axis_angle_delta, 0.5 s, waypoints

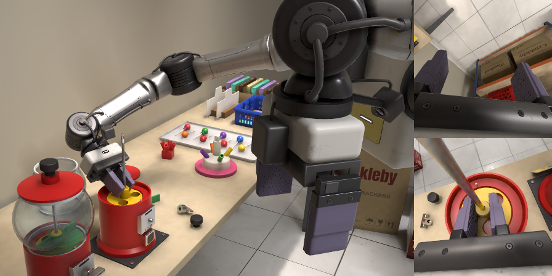R 521 -196 149, -47 69 -56, 82 57 1, 20. L 423 398 425, 0 0 -100, 0 100 0, 94. Base. Camera 628 731 649, -29 -88 -38, -95 30 4

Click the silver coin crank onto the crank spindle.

right position: 0.1 -0.1 0.1; rotation: -0.79 -0.23 -0.57 0.1; gripper: 4.2
left position: 0.0 0.0 0.0
base: 0.0 0.0 0.0
